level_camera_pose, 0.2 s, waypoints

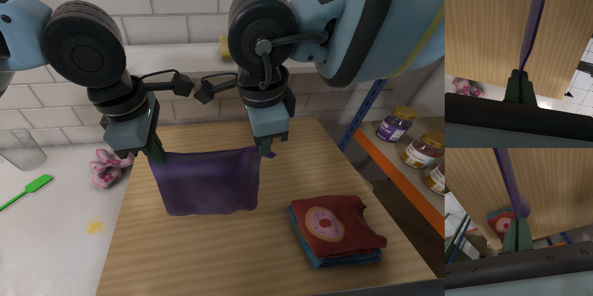R 80 259 267, 19 97 12, -9 -10 99, 2. L -121 274 255, 12 99 12, 8 11 -99, 3. Base. Head -6 45. Camera 1392, 0 70 71, 100 0 0
R520565317519597512491490599002 L470569314512599512508511401003 B500500500 E500500

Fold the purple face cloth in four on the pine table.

R520565317519597512491490599001 L470569314512599512508511401002
